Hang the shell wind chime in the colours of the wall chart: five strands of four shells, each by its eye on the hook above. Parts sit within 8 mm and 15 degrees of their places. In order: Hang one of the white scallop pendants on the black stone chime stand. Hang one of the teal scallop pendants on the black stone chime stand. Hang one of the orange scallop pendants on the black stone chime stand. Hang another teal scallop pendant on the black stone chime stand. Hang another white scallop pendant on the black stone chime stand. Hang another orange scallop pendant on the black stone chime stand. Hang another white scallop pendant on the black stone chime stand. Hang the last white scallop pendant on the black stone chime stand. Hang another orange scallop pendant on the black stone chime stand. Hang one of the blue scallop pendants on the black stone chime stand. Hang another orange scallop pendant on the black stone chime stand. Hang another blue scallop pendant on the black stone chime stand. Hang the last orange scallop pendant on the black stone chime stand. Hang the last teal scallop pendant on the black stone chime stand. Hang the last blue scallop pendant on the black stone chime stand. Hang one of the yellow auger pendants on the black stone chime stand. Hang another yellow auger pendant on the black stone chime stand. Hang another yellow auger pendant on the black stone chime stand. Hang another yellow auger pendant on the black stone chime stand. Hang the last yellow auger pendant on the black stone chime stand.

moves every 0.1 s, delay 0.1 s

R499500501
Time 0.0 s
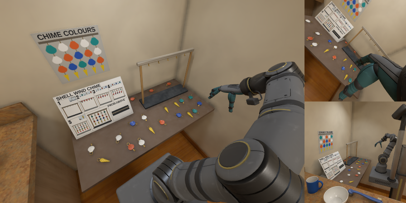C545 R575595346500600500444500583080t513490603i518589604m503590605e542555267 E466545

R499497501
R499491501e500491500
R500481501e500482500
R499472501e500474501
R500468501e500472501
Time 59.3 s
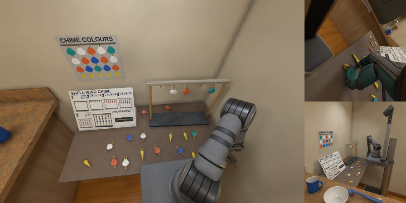C549 R582705315498599516401500488022t513516604i513564605m505536558e574589312 E493549

R486446511506499501500
R476438520509498502500
R467436526512497503500
R461437532514496504500
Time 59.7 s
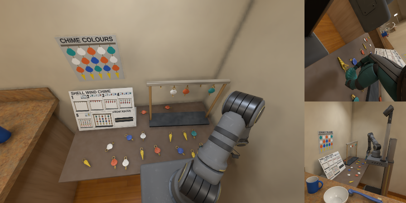C549 R575685321497597526401500486022t513516604i513564605m505536558e564572304 E493549

R458439535514495504500
R455442537514495504500
R453444538515495504500
R451445538515496505500
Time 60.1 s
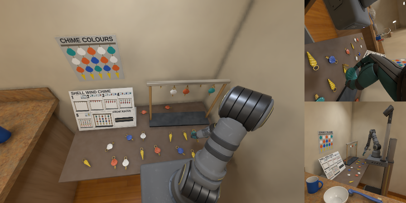C549 R562667331492592539402499482022t513516604i513564605m505536558e555561296 E493549

R451445539516496505500
R450446538516497505500
R449447539516498504500
R448449539517499504500
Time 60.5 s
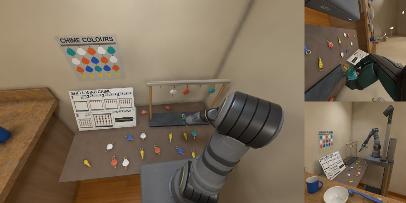C549 R546648345486583554403499477022t513516604i513564605m505536558e545554284 E493549

R448451539517499504500
R447454539520502504500
R447459538522506504500
R453469534523511504500t501505499
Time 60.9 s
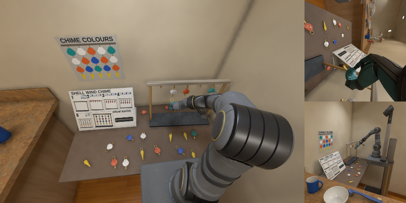C549 R526630360484567573402500478022t513516604i513564605m505536558e539552273 E493549

R463480528521513503500
R476491521517512502500
R486498515513509501500
R494502509
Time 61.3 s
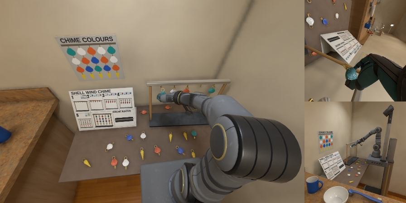C549 R516624368492551586400501490022t513516604i513564605m505536558e537551270 E493549

R498502505
R500501502501501500500
hold
hold
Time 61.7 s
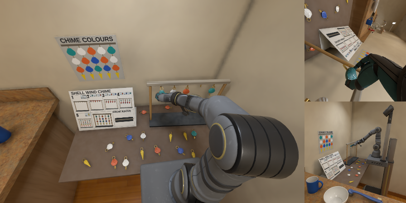C549 R515624370495547588400501494022t513516604i513564605m505536558e537552270 E493549

hold
R501501504501500500500
R500503507
R500505509
R500506508
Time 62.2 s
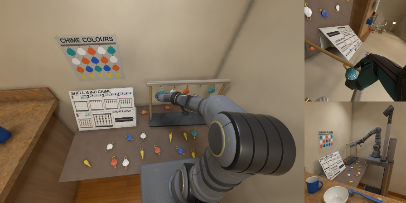C549 R515625371495546589400501494022t513516604i513564605m505536558e537552271 E493549

R500506508
R500506508
R500508507
R500510507
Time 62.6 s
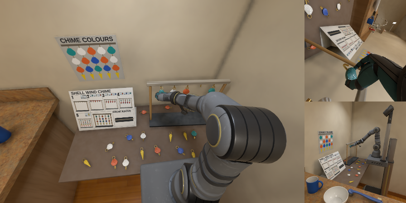C549 R514627374495546589400501494022t513516604i513564605m505536558e537552276 E493549

R500510508
R500509510499500499500
R500507512
R500506512498500500500
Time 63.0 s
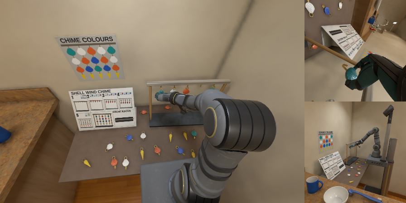C549 R514630376495547588400501494022t513516604i513564605m505536558e538553280 E493549

R500504512498500500500
R500503510
R500501507
hold
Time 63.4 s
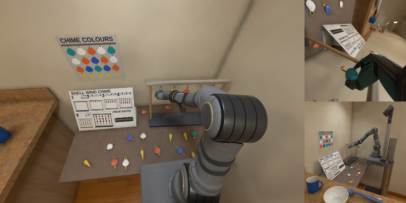C549 R514632380495548587400501494022t513516604i513564605m505536558e538554284 E493549

hold
hold
Rt500504500i500496500
Rt500501500i500499500
Rt500499500i500501500
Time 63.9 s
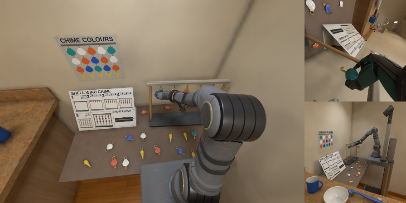C549 R514632380495548587400501494022t513515604i512564606m505536558e538554285 E493549

Rt500499500i500501500
Rt500498500i500502500
Rt500497500i500502500
Rt500494500i500505500m500500501
Rm500500502
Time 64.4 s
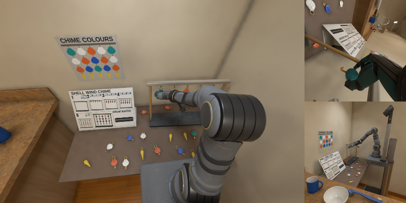C549 R514632380495548587400501494025t513513604i512566606m505536558e538554285 E493549

Rm500500503
Rm500500503
R500500499
R501496491498499500500
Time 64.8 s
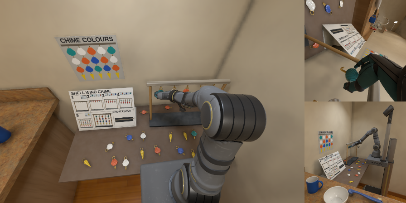C549 R514632380495548587400501494032t513508604i512571606m505536561e538554285 E493549

R500493482496499500500
R497497471488496500500m500500501
R492507465480493501500
R483526465471493500500
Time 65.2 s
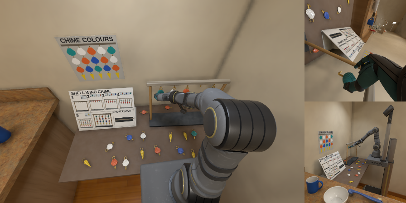C549 R513632372492557581401500490032t513508604i512571606m505536562e537553278 E493549

R475544467467494500500
R468558472465497498500
R466565475466499498500
R465568478467501497500
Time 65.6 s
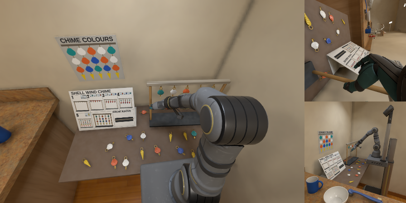C549 R503649361489584553401496486032t513508604i512571606m505536563e536555287 E493549

R465569479468502496500
R465570481469503495500
R467571482470503495500
R471569484473504495500
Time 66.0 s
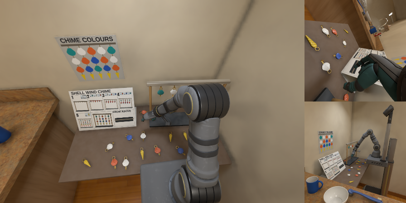C549 R493670354494597524401496489032t513508604i512571606m505536563e533561300 E493549

R477564487477503495500
R485552491484503496500
R491540494490502498500
R496523497495501499500
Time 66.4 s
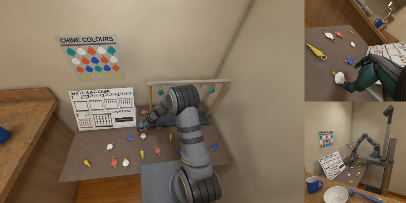C549 R486692349499600498400499493032t513508604i512571606m505536563e525576316 E493549

hold
R500502500
hold
hold
R501509500
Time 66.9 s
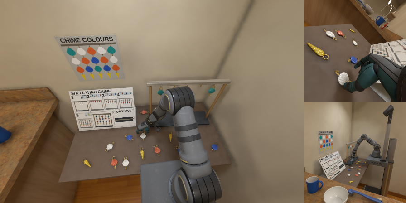C549 R485696348500600495400500494032t513508604i512571606m505536563e523581319 E493549

R500518499
R500525499e504519512
R500524500
R501520500
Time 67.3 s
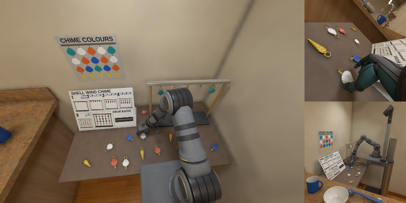C549 R485702348500600495400500494032t513508604i512571606m505536563e523584321 E493549

R501514500
R501508500
R501504500
hold
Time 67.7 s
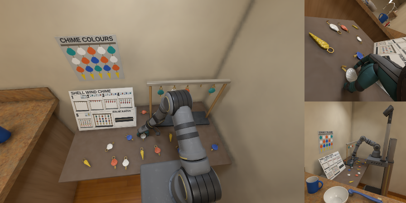C549 R485706348500600495400500494032t513508604i512571606m505536563e524589324 E493549

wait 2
Rt499506500i500496500
hold
Rt500505500i500496500
Rt500504500i500495500
